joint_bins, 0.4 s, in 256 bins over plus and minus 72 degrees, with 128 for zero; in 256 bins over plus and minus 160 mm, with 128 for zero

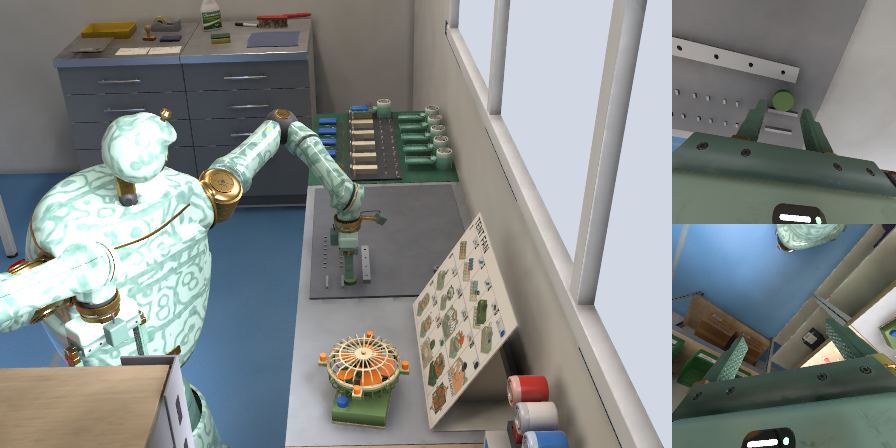R joints 147 61 -103 125 -101 123 -159, 378 -259 278, 0 0 -100, 0 100 0, 110. L joints 70 111 -75 128 113 -83 -98, 299 482 53, 0 0 -100, 63 -78 0, 48. Torso joints 230. Base. Camera 1301 -754 1113, -56 66 -50, 78 63 -3

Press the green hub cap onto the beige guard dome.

128 128 128 128 128 128 128 255 127 127 126 127 125 131 127 112 128 128 128 128
